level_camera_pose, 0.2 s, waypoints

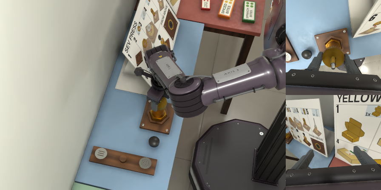R 191 1292 1431, -65 65 -40, -32 25 91, 110. L 72 1379 825, 0 100 0, 53 0 85, 57. Camera 1500, 1 85 53, 100 -1 0
R548823608435565460468525591110 L518845456500600500553500585057

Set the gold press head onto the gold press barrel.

L518845456500600500584499554051
